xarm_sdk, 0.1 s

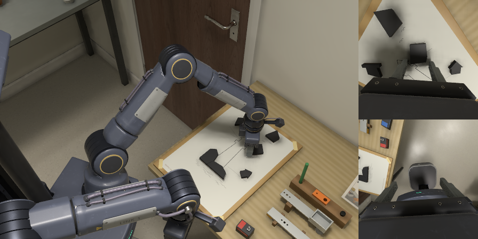R 374 47 274, 0 0 -100, 0 -100 0, 110. L 432 523 25, 0 0 -100, 24 -97 0, 55. Base. Camera 542 -274 1194, -27 55 -79, 92 38 -5
right.set_servo_cartesian([374.5, 47.4, 274.1, 179.9, 0.1, 0.0])
right.set_gripper_position(850)
left.set_servo_cartesian([432.3, 522.6, 24.9, 179.8, 0.0, 14.0])
left.set_gripper_position(427)
base.move(0.0, 0.0, 0.0)

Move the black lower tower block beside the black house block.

right.set_servo_cartesian([374.2, 47.2, 274.2, 179.9, 0.0, 0.0])
left.set_servo_cartesian([431.9, 523.1, 15.6, 179.7, 0.1, 14.0])
left.set_gripper_position(242)
base.move(-0.1, -0.1, 0.0)
